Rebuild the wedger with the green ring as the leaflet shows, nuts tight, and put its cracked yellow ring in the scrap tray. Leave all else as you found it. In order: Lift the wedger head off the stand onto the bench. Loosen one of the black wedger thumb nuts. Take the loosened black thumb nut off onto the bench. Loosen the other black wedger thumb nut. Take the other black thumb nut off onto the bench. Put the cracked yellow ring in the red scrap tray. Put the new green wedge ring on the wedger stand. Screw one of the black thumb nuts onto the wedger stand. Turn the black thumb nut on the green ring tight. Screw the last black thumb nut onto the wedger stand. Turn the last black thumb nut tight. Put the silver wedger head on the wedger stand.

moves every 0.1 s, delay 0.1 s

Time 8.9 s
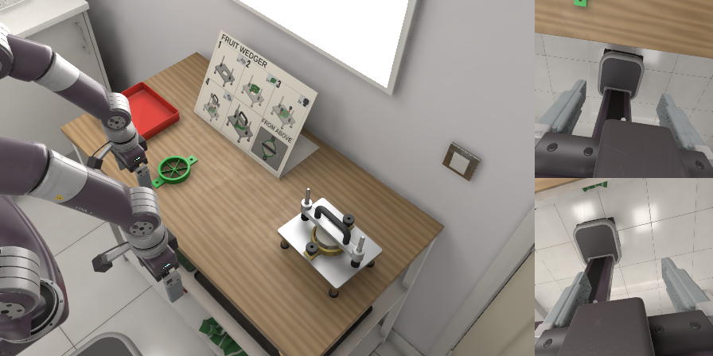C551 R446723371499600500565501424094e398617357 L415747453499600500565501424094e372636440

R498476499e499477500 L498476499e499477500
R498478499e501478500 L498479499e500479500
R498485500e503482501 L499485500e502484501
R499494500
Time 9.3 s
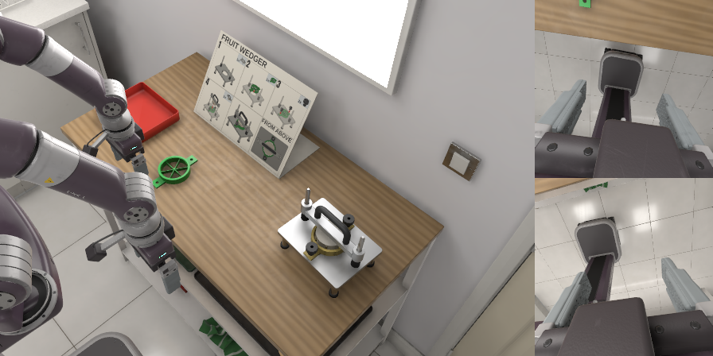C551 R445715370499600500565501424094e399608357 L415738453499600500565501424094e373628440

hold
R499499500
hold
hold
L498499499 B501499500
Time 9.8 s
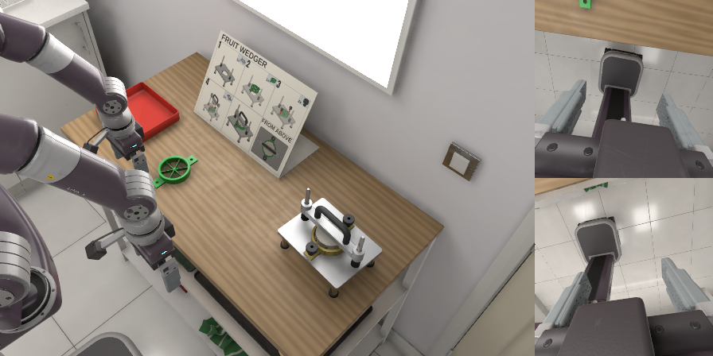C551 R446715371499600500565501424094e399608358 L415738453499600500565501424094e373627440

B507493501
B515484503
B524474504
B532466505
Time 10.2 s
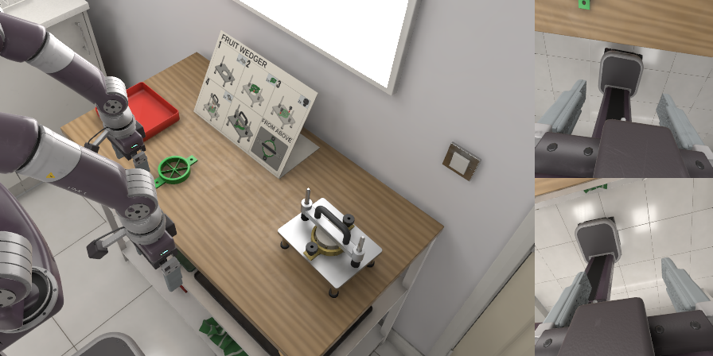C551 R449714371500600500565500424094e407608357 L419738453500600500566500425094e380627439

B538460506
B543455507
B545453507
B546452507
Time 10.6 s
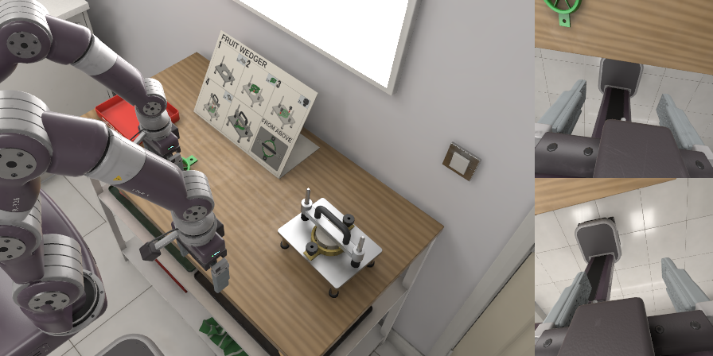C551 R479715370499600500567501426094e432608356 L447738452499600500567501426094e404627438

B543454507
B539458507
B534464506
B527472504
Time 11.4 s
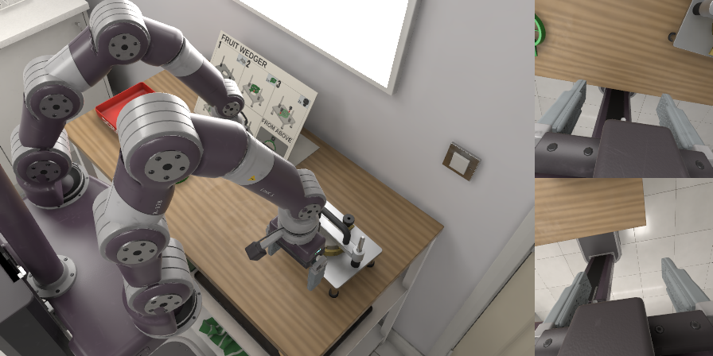C551 R511715371499600500569501427094e463608355 L477738451499600500569501428094e434627436

hold
hold
hold
R508507514500510500500 L485501507
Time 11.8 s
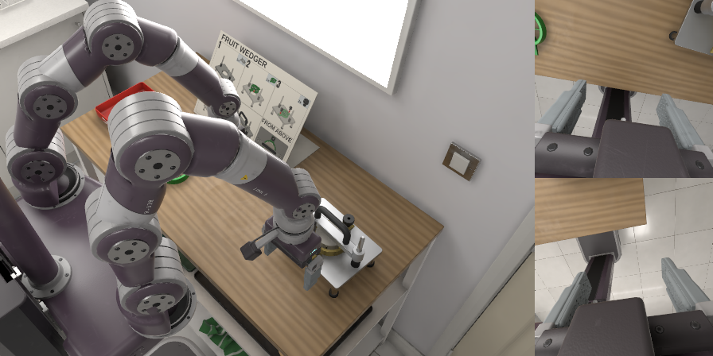C551 R510715371499600500569501427094e464608355 L476738451499600500569501428094e434627436

R513514529500521500481 L466502515
R516519540500529500500 L452503521
R518521545500532499500 L447504523
R520523547501534499500 L445504524
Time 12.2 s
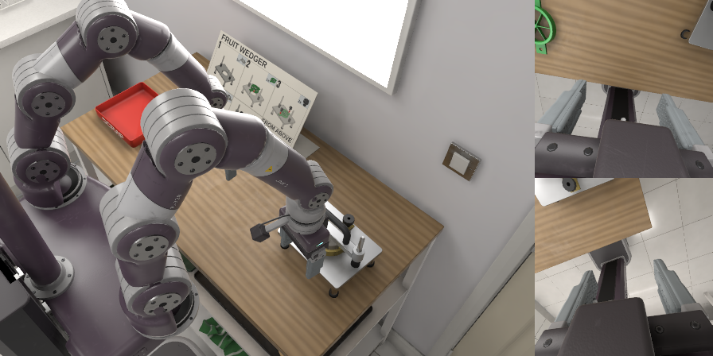C551 R518722385499600499537500407075e477613364 L459740459500600499569500428094e426624441

R522524547501534499500 L445504524
R523524547501535499500 L445504523501500501500
R522523546501535499500 L445504522
R521523546502535499500 L445503522
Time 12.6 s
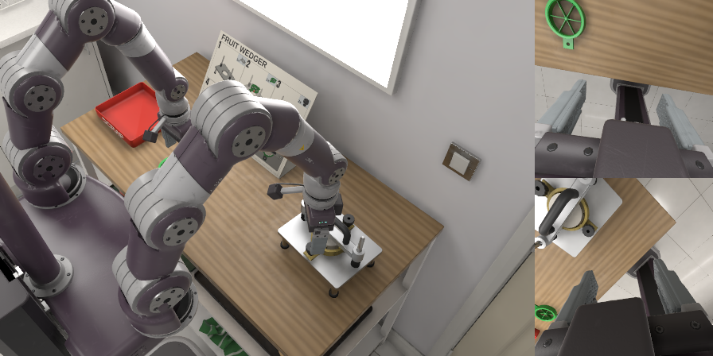C551 R526732402499600499494499400075e490623378 L440741467500600499569499428094e415621447

R521524546502534499500 L444503522
R522526546501535499500 L443504522
R521526544501535499500 L444504522
R518525537501532498500 L444504520
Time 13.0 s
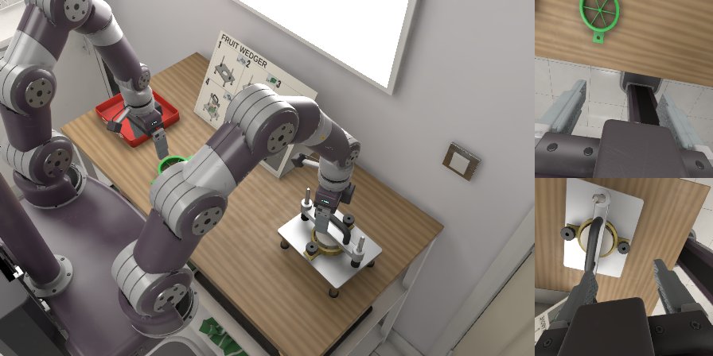C551 R537744423499600499442498419075e499638391 L415743478501600499569499428094e403621454

R514522529501527498500 L442504517
R507513516501516499500 L442503514
L442503512
R500499499 L448503509
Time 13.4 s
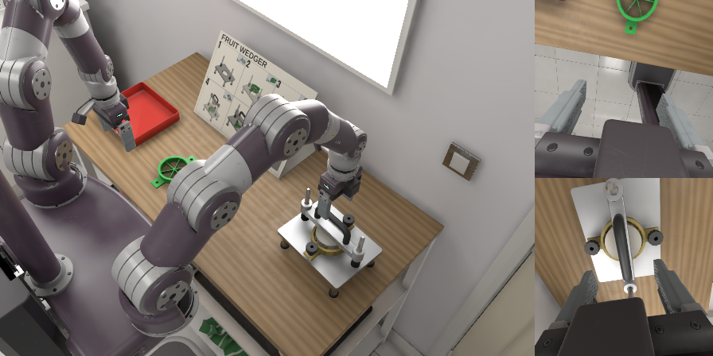C551 R541750432499600499423499436075e502646397 L396745484501600499569499428094e389622460

L457502506
L475501503
L490500501
hold
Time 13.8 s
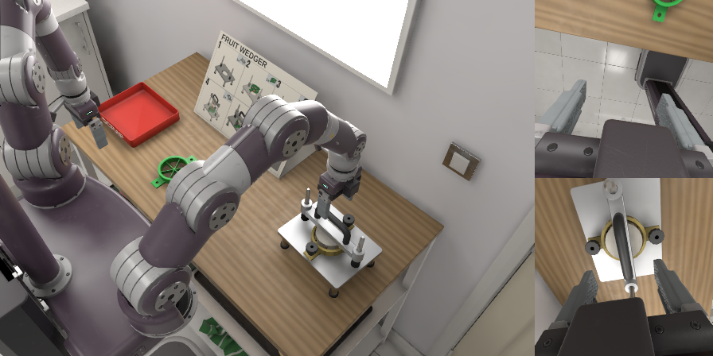C551 R540750432500600500423499436075e502646397 L381746487501600499569499428094e383623461

L500499498501500501500
hold
hold
hold
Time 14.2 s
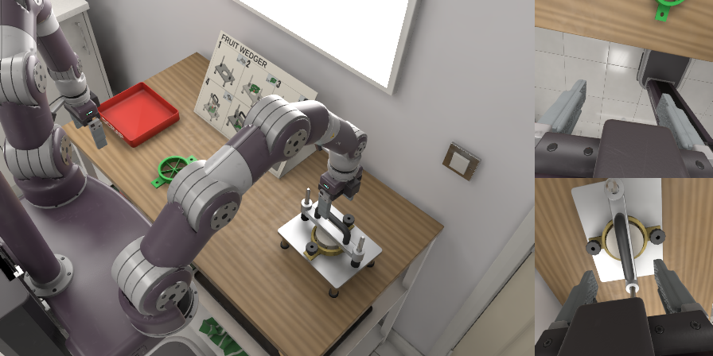C551 R541750431500600500423499436075e502646397 L381746487500600500569500428094e383623461

hold
R499499498 L499498499
hold
hold
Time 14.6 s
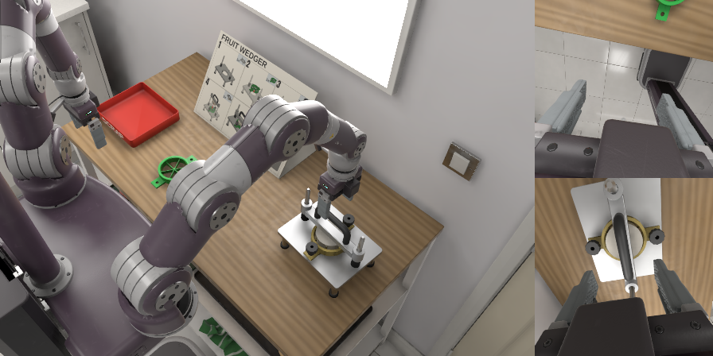C551 R540750431500600500423499436075e502646396 L381745487500600500569500428094e383623461

hold
R500511497501500499477
R500523496501501499471
R500528496
R500526497
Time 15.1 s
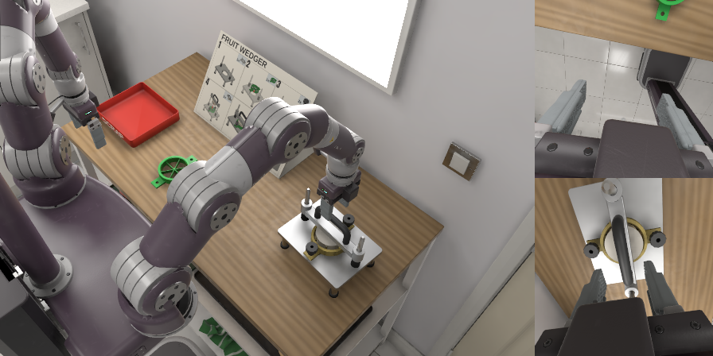C551 R540756430500600500423500437046e504651398 L381745487500600500569500428094e383623461

R500525498
R500521499
R499513499
hold
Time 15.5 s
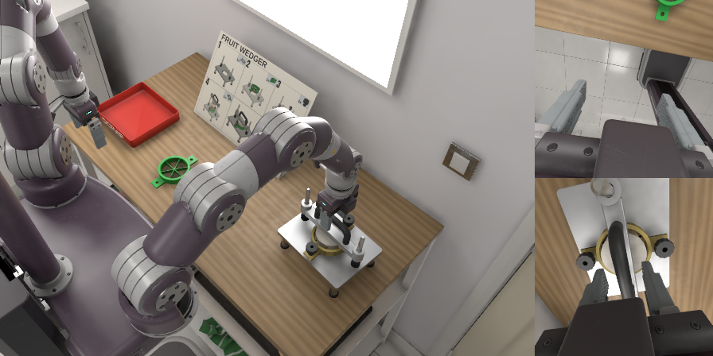C551 R541766430500600500423500437046e506657399 L381745487500600500569500428094e383623461

hold
R500499499500500500460
R500499499500500500460
R500499499500500500460
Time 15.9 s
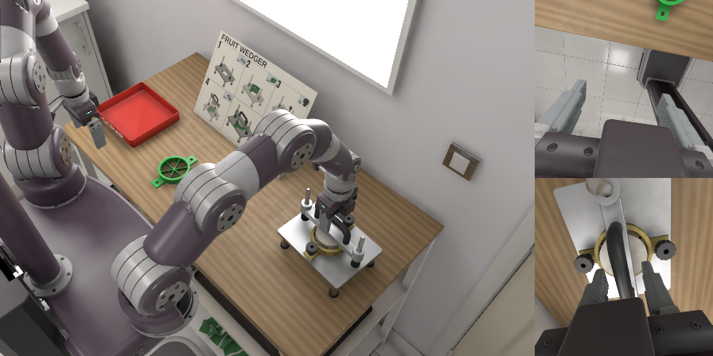C551 R541767430500600500423500437028e506657399 L381745487500600500569500428094e383623461

R500499498500500500483
hold
hold
hold
R500483499
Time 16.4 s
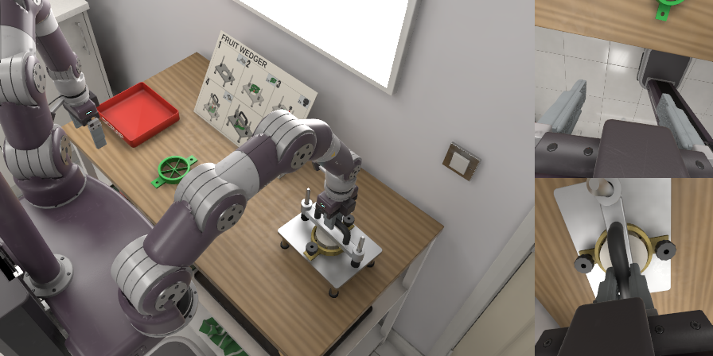C551 R541767430500600500423500437018e506657399 L381746487500600500569500428094e383623461

R500467499
R499455499
R499451498
R499450499
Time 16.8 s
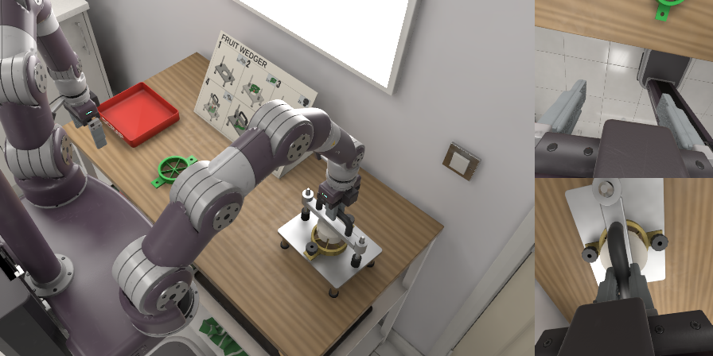C551 R541752430500600500423500437018e502646396 L381745487500600500569500428094e383623461

R498453499
R490463498
R478476498
R463490499
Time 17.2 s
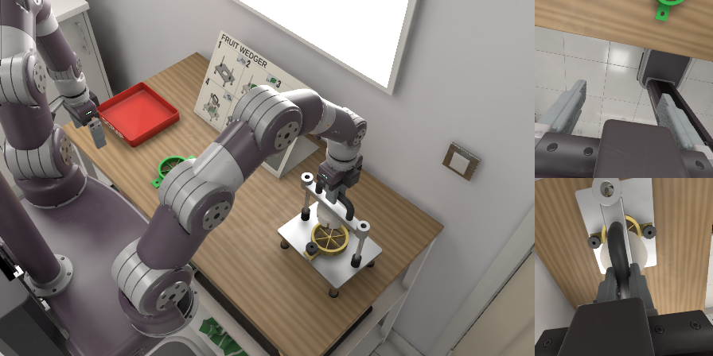C551 R535737430501600500423501437018e496636393 L381745487500600500569500428094e383623461

R452503500
R448513504
R449519508
R452524511
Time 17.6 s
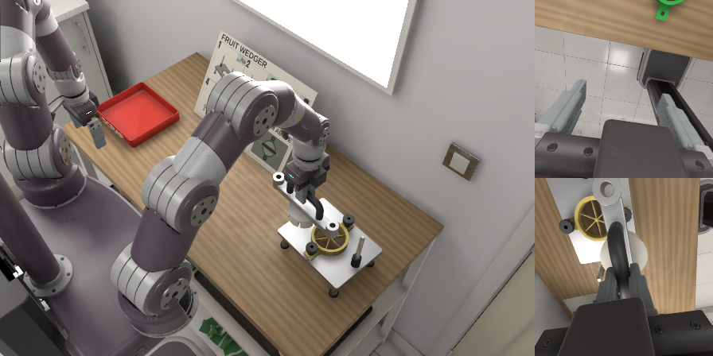C551 R516742432501600500423501437018e487633396 L381745487500600500569500428094e383623461

R454527513
R456529514
R457531514
R460534514
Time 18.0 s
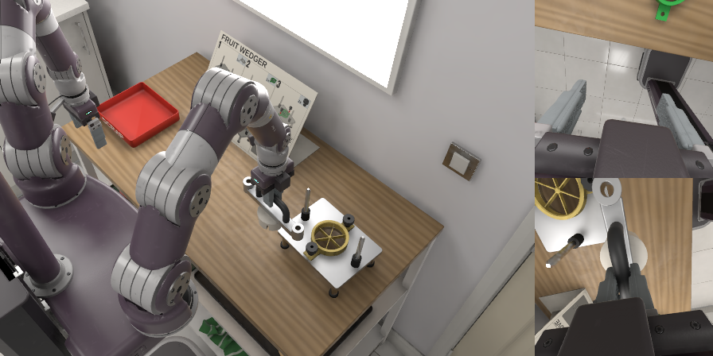C551 R498755438501600500423500437018e480639405 L381746487500600500569500428094e383623461

R464538513
R471541511501500501500
R478543509
R486539505501500500500
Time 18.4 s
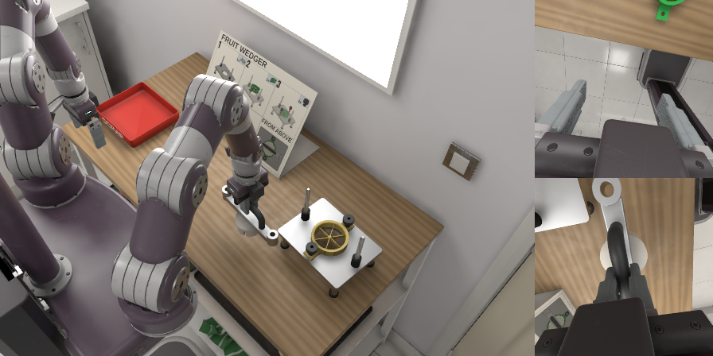C551 R485773444500600500423500437018e475652415 L381746487500600500569500428094e383623461

R492534503
R496526501
R498518499
R500509499
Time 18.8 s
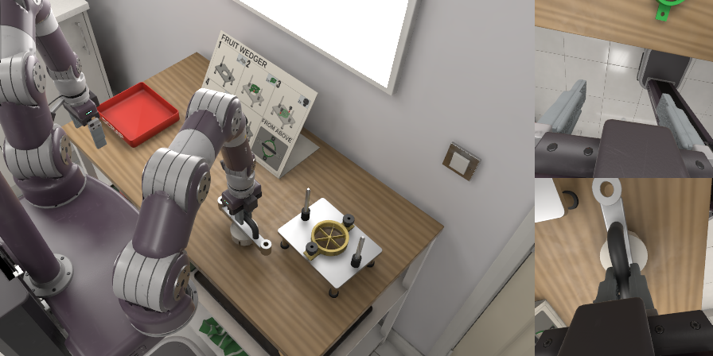C551 R483785445500600500423500437018e474663420 L381746487500600500569500428094e383623461

hold
hold
R500500498501500500531
hold
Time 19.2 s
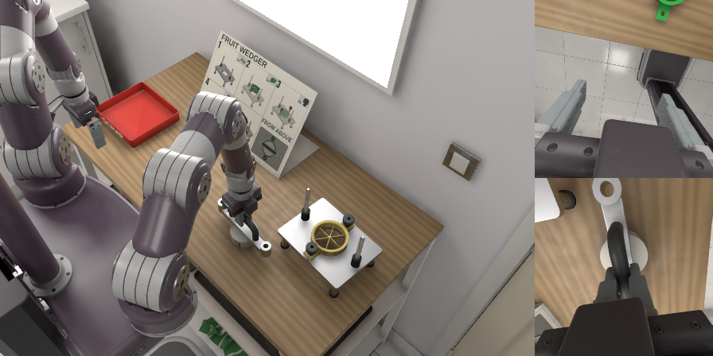C551 R483786445500600500423500437046e475664420 L381746487500600500569500428094e383623461

hold
hold
R500497499
R500486499
R501473498500501500500
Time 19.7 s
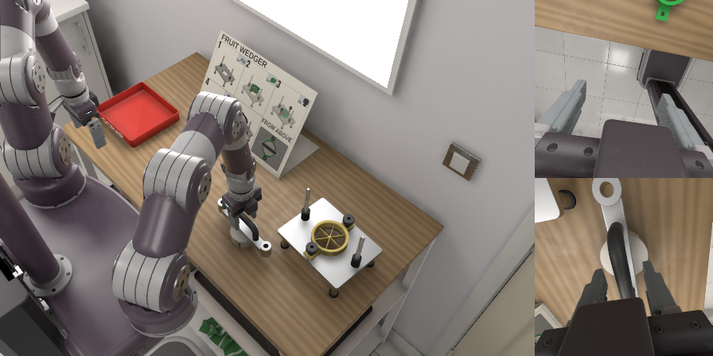C551 R483784445500600501423501437049e474662419 L381746487500600500569500428094e383623461

R508464495500507500500
R518464491500515500500
R534471487499520500500
R547481483499522500500
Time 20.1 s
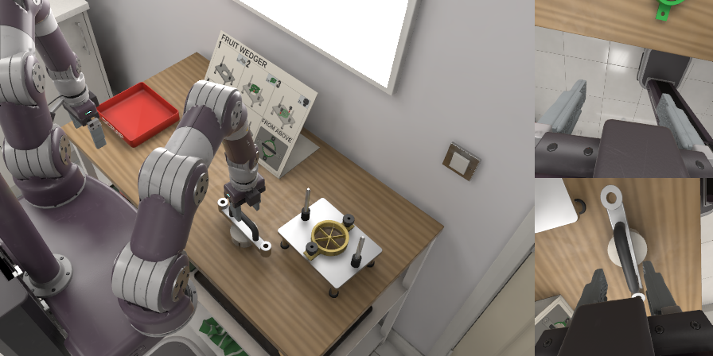C551 R488771443501600501415501448049e478650413 L381746487500600500569500428094e383623461

R555489483500522500500
R557495484500522500500
R558498487499521500500
R559498491499520499500
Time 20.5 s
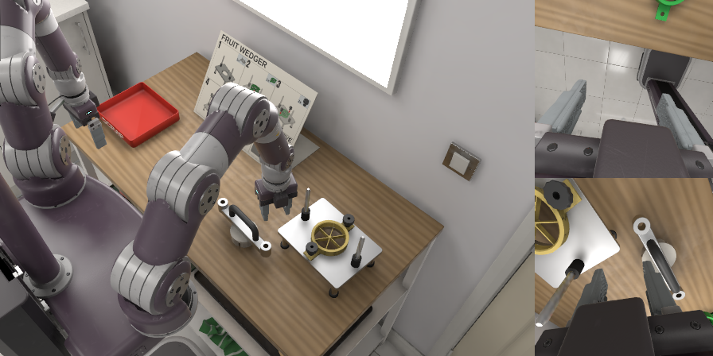C551 R513767436500600501402500481049e492651406 L381746487500600500569500428094e383623461

R559500496500520499500
R560502501500521499500
R559504506500521499500
R557507510500521499500
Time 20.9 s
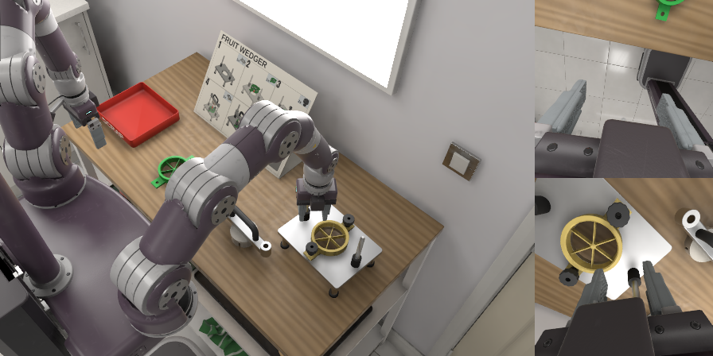C551 R535768436499600500400499506049e504660403 L381745487500600500569500428094e383623461

R548512511500519499500
R537514509500516498500
R521510505500510498500
R507503501
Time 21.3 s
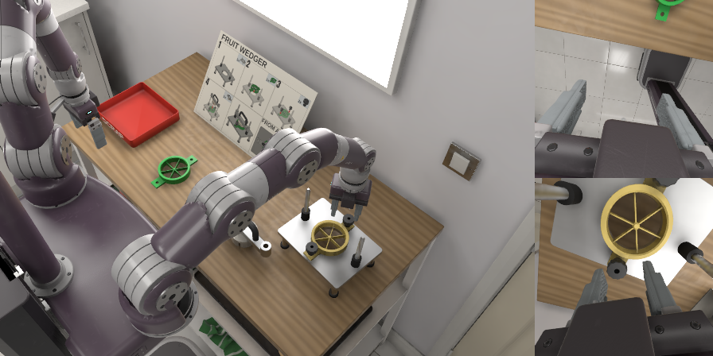C551 R553773441500600499405500531049e510677403 L381745487500600500569500428094e383623461

hold
hold
R500509499501500500500
R500517500
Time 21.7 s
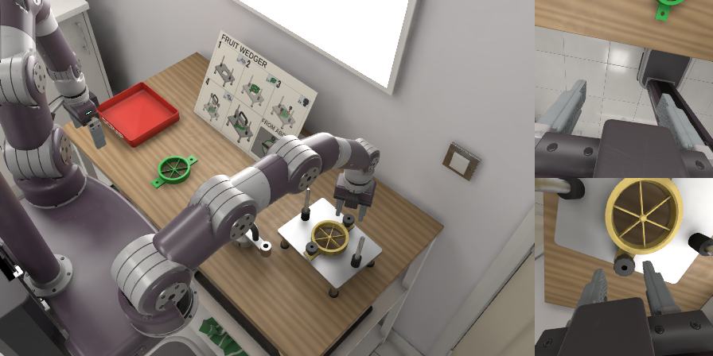C551 R553774441500600500405500532049e510678403 L381745487500600500569500428094e383623461

R500519500
R500514500
R500508499
hold
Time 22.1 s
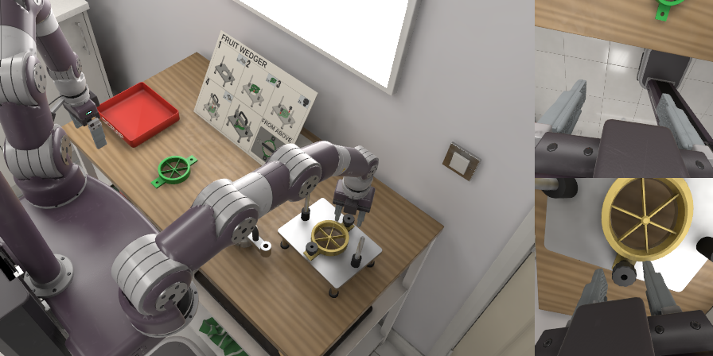C551 R554781441500600500405500532049e511684403 L381745487500600500569500428094e383623461

hold
R499498499501500500460
R500499499500500500460
R500499498500500500469
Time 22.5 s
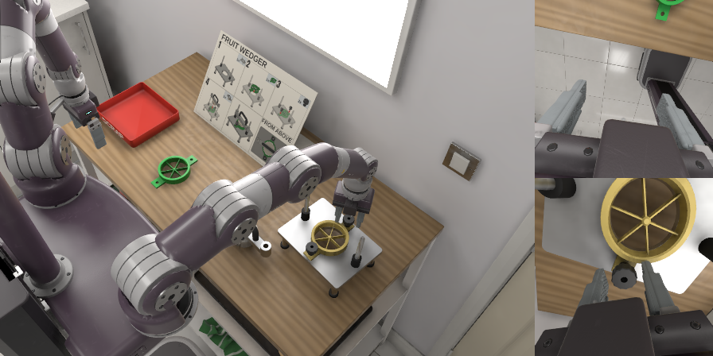C551 R554781441500600500405500532031e511684403 L381745487500600500569500428094e383623461

hold
hold
hold
R500499499500478500500
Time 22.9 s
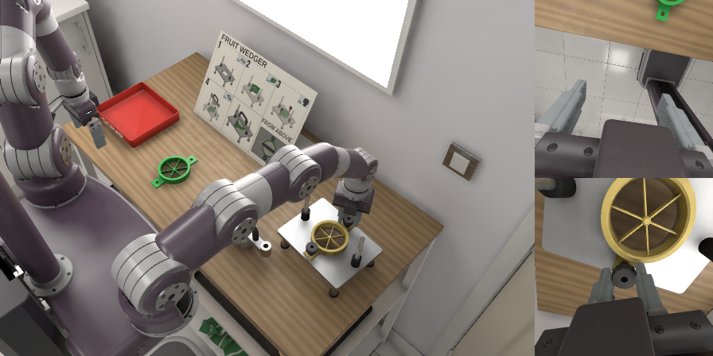C551 R554781441500600500404500529031e511684403 L381746487500600500569500428094e383623461

R500499499500456500500
R499499499500446500500
R499499499500446500500
R499499499500446500500
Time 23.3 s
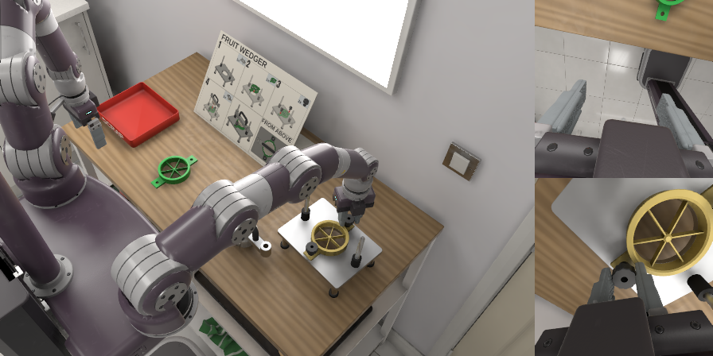C551 R554781441500600501411500455031e511684403 L381745487500600500569500428094e383623461

R499499498500445500500
R499499498499445500500
R499499498499445500500
R499499498499446500500
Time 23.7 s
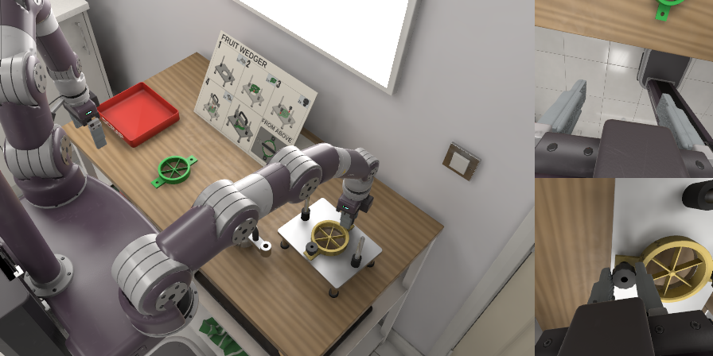C551 R554781441499600501470500405031e511684403 L381745487500600500569500428094e383623461

R499499498499446500500
R499499498499445500500
R499499498499446500500
R499499498499446500500
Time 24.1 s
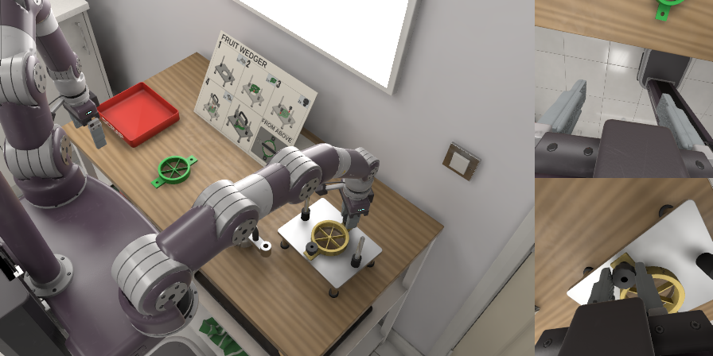C551 R554781441499600501546501411031e511685403 L381745487500600500569500428094e383623461

R499499498499445500500
R499499498499445500500
R499499497499446499500
R499499497499446499500
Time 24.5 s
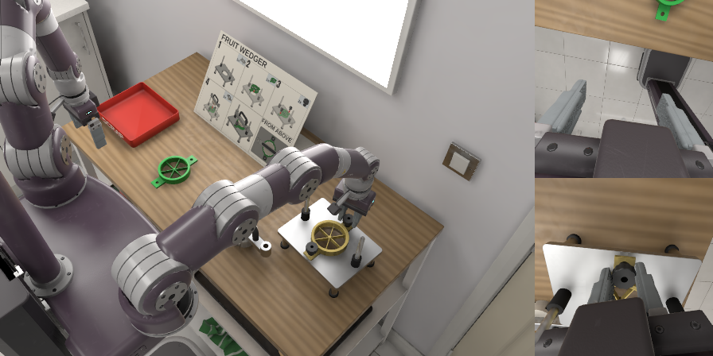C551 R554781441499600500592501461031e511685403 L381746487500600500569500428094e383623461

R499499497499445499500
R499499497499445499500
R499499497499446499500
R500499497499445499500
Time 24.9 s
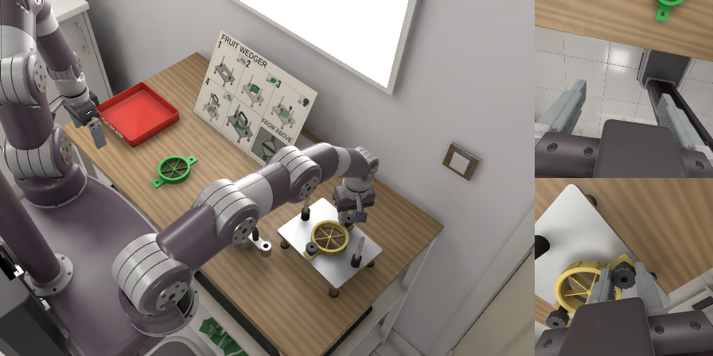C551 R554781441499600500592501539031e510684403 L381746487500600500569500428094e383623461

R500499498499445499500
R500499498500445499500
R500499498500446500500
R500499498500446500500
